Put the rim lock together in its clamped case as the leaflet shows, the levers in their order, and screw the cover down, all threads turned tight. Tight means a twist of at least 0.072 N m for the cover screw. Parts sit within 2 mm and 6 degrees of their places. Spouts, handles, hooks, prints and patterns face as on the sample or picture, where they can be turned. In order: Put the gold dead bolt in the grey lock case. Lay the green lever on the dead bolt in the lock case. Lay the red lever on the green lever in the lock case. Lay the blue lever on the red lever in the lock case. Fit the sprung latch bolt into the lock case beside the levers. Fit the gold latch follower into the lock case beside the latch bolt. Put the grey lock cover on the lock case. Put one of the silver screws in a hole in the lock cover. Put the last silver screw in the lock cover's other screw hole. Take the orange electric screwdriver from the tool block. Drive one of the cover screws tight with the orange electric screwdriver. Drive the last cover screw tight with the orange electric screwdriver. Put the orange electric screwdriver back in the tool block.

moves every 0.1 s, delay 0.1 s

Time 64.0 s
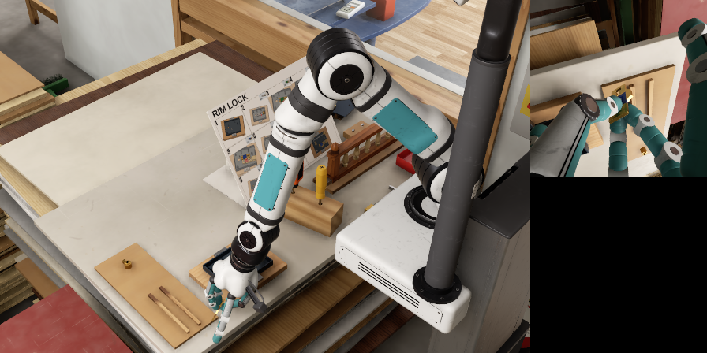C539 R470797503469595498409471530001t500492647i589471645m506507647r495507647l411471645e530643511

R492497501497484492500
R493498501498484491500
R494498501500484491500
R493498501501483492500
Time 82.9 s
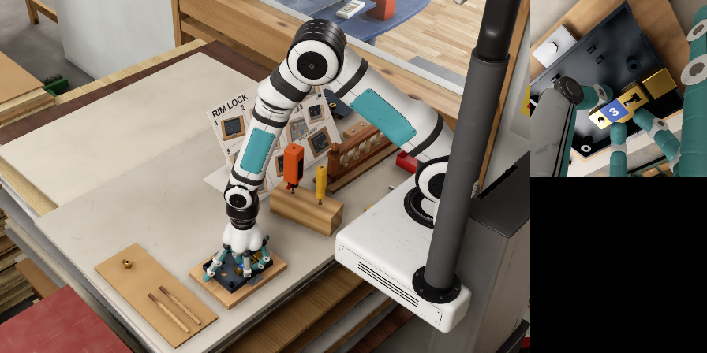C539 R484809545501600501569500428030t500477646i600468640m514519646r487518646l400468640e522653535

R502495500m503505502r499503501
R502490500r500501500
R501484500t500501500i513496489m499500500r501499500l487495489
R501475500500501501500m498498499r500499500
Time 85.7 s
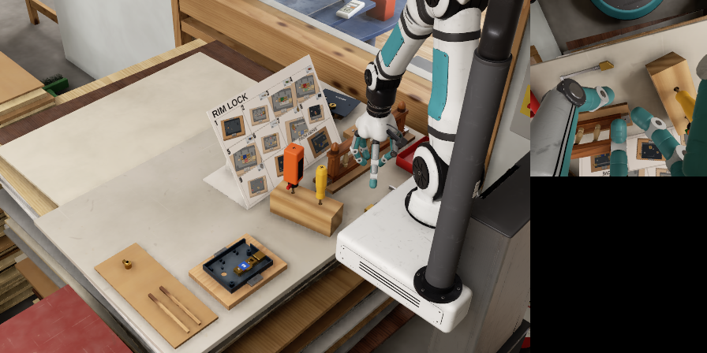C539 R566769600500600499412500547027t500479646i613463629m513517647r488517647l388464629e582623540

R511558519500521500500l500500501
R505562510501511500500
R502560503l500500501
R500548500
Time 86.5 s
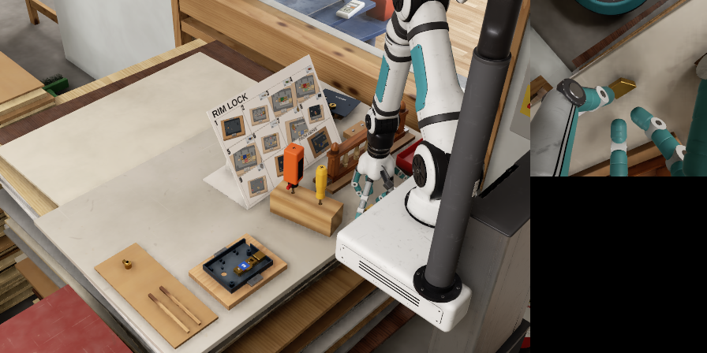C539 R570806607500600500427500569027t500479646i613463629m513517647r488517647l389464631e576645579

Rl498499498
hold
R501500499
R501505499
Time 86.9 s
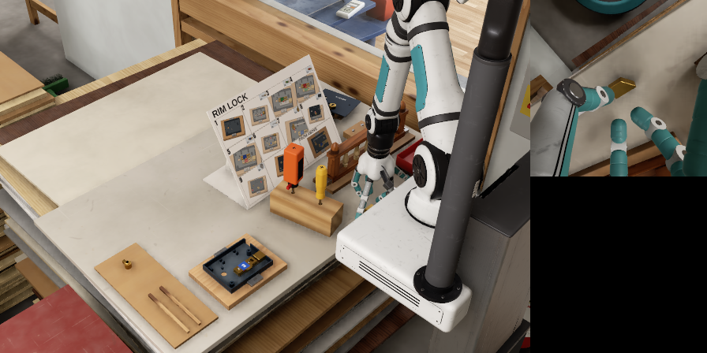C539 R570806607500600500427500568027t500479646i613463629m513517647r488517647l387463629e576645579

R501515498500501500500
R501521497
R501521498
R501514499
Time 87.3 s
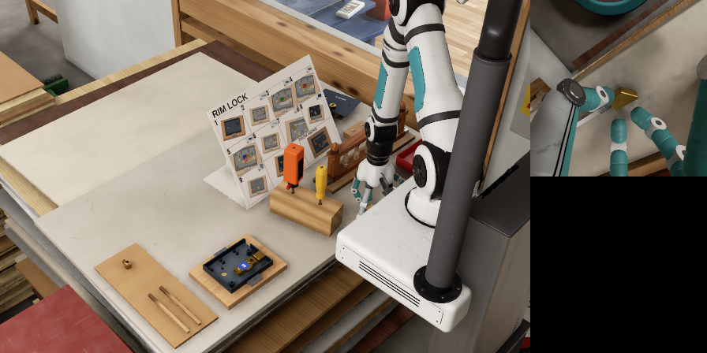C539 R570812606500600500428500569027t500479646i613463629m513517647r488517647l387463629e575650583

R501506499
hold
hold
hold
hold
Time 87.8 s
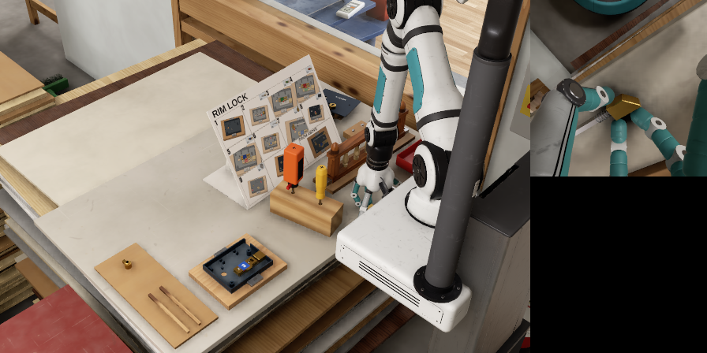C539 R570815606500600500428500569027t500479646i613463629m513517647r488517647l387463629e575653586

hold
R500500499
hold
R500499499
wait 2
Rt500503500m498497500r502497500
Rt500505500m497496500r503496500
Rm497496500r503496500
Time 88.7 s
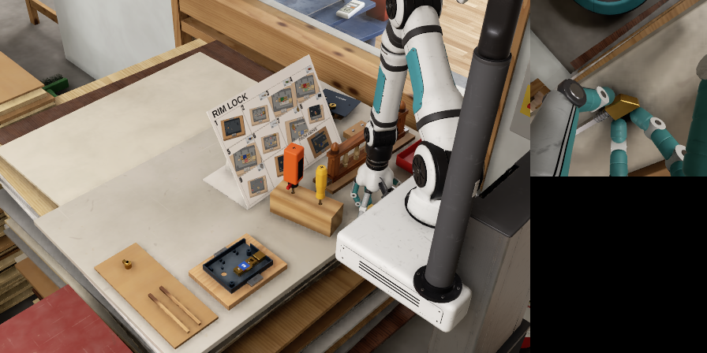C539 R570815606500600500428500569024t500480647i613463629m512516647r488516647l387463629e575653586

Rt500505500m496495500r503495500
Rt500499500m499499500r502497500
Rt500509495i498501501m495493495r505493495l502501502
Rt500519488i496502504m490486489r510487489l504502504
Rt500526482i493502506m488482485r512482485l507502506
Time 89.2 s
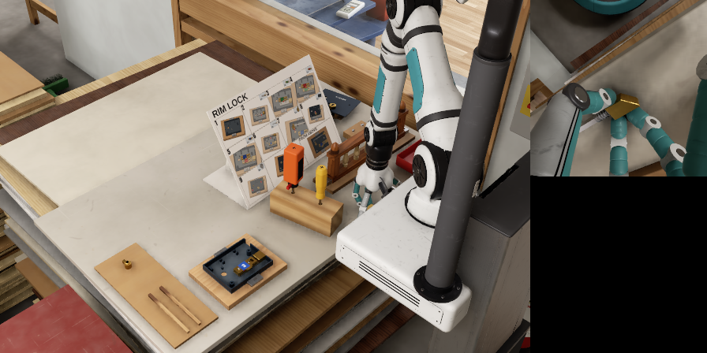C539 R570815606500600500428500569017t500482647i613463629m509513647r491513647l387463629e575653586

R501495499t500525483i493502506m490483487r510483487l507502506
R501488499i493502505m491483488r508483488l506502505
R501476499i494502504r508483489l506502505
R500462499i496502503l506502505
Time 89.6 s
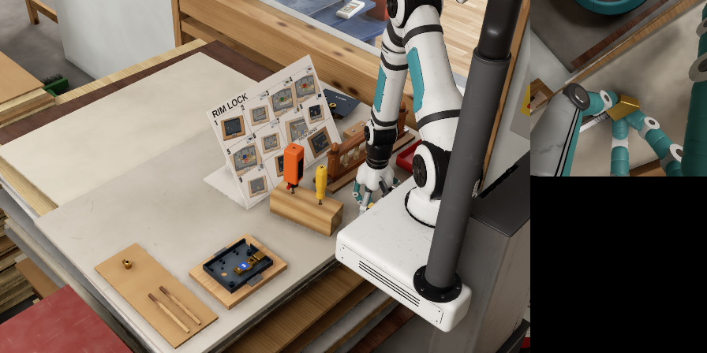C539 R570813606500600500428500569013t500484646i604466637m507512645r493512645l394466636e575651584

R500450500i494502504m492483489
R500441499i494502504
R498436498500497500500
R492435496500491500500m492482489r507482489
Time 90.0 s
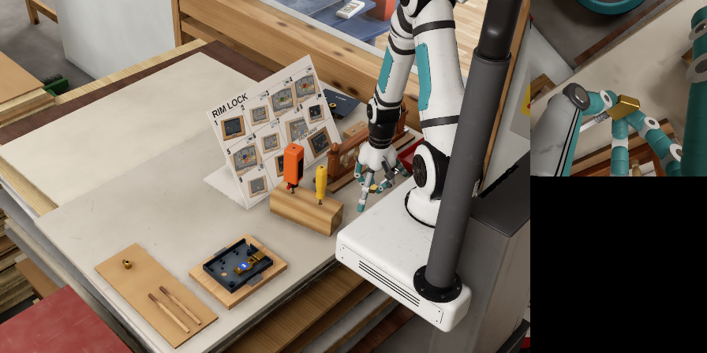C539 R570794606500600500428500569013t500484646i597468641m507512645r493512645l400468640e578636569

R483439491500482499500
R473446487500473499500
R467456484500466500500
R464466483499463500500i499500500m493482488r506482488
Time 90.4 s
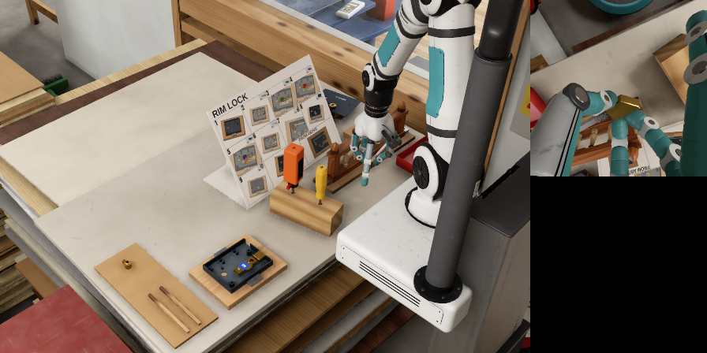C539 R563768603500600501413500550013t500484646i595469643m507512646r493512645l400468640e581624544

R464475483499462500500
R464482483500462500500i499500501m494481488r506481488
R464487483500462500500i497501501
R463490483500462500500
